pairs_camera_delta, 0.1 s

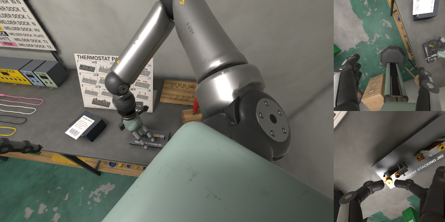R -155 106 659, -1 61 79, 77 51 -38, 19, tips 0 -20 129, 23 101 130, 0 17 130, -23 102 130. L -335 126 252, 0 61 79, 62 -62 48, 126, tips 0 76 145, 23 -74 147, 0 -74 147, -23 -74 147. Base. Head -52 52. Camera 638, 0 -61 -79

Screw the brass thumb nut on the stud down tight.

R: position x=+1 y=+0 z=+0 rotation rx=-0.1 ry=-0.9 rz=-1.2 grip=+1 thumb thumb_x=+0 thumb_y=+0 thumb_z=+0 index index_x=+0 index_y=+2 index_z=-2 middle middle_x=+0 middle_y=+0 middle_z=+0 ring ring_x=+0 ring_y=+1 ring_z=-1 | L: position x=+0 y=+0 z=+0 rotation rx=+0.1 ry=+0.0 rz=+0.0 | base forward=+0 left=+0 turn_left=+0.0
